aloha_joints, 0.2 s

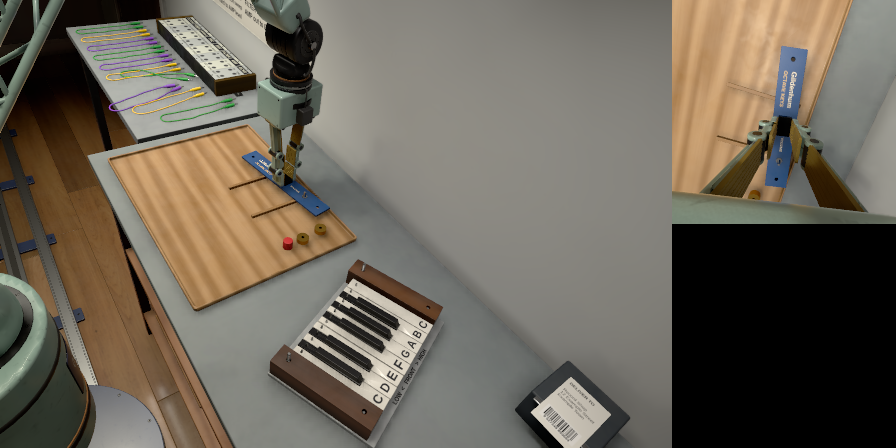R joints -7 35 114 1 31 94, 712 84 44, 0 1 -100, 100 5 0, 25. Torso joints 25. Base. Camera 142 -604 732, 55 48 -69, 74 -66 13
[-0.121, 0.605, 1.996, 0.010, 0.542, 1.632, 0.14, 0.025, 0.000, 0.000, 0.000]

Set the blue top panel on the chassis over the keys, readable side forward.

[-0.120, 0.590, 1.991, 0.011, 0.561, 1.630, 0.09, 0.025, 0.000, 0.000, 0.000]
